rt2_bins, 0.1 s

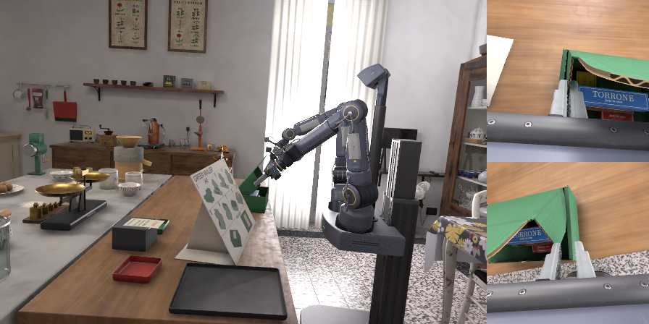R 475 -126 159, 46 23 -86, 0 -97 -26, 18. L 502 104 137, 72 0 -69, 3 -100 3, 2. Base. Camera 375 1660 463, 12 -98 -15, -99 -13 6

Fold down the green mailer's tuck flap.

0 130 124 137 149 145 135 162 128 128 128 128 128 128 254 128 128 128
